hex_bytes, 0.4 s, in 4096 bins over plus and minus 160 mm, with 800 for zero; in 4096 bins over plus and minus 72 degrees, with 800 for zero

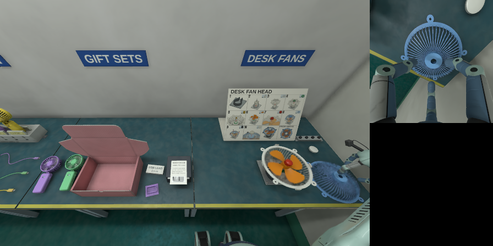R 742 597 248, -1 100 0, 100 1 4, 65, tips 0 -41 147, 35 20 147, -35 20 147. Base. Camera 708, 0 74 67, 100 0 0

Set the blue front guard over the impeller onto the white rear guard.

7F98608EB8027FD80E8BE800800800800800800800800800800800800
